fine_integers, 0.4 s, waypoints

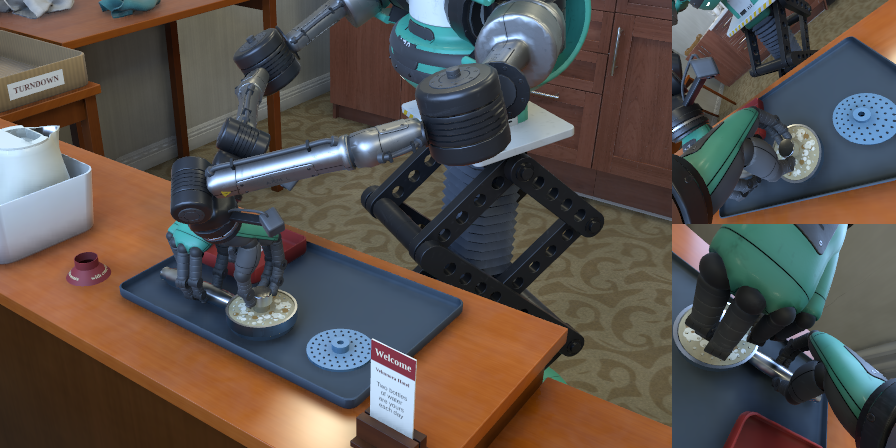R 524 161 25, 2 0 -100, 85 53 2, 19, tips 17 31 123, 25 65 124, 11 65 124, -10 42 56, -22 42 51. L 471 251 58, 1 1 -100, 78 63 1, 24, tips 14 -27 124, 24 -66 125, 7 -66 125, -10 -40 64, -21 -40 58. Base. Camera 725 1193 680, -32 -82 -47, -93 37 -1
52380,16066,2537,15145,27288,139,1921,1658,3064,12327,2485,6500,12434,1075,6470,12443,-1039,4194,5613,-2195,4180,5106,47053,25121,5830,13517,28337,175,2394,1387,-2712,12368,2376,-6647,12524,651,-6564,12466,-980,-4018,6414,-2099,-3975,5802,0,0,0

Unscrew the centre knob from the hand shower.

52432,15901,1400,15155,27299,-29,440,2174,7454,9924,2101,4330,11617,455,4165,11343,-1060,4210,5599,-2119,4091,5173,47119,25309,5792,-140,31363,45,894,1699,-4201,11997,2278,-5839,12336,591,-5836,12205,-980,-4003,5956,-2052,-4002,5426,18,-15,-11
